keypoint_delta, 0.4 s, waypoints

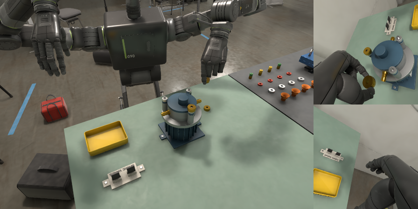R -299 288 559, 0 100 0, 17 0 -99, 96, tips 15 -12 123, 21 106 124, 4 106 125, -13 107 122, -28 104 102. L 155 400 604, 0 100 0, 39 0 92, 13, tips 15 -28 124, 15 -66 125, 6 -45 62, -10 -43 56, -22 -42 51. Base. Camera 1417, -3 65 76, 100 5 0

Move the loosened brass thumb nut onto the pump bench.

R500500500500500500500500500t500500500 L564550517497499489509499512t501489497i501510498m500501501r500500500l501500500 B500500500
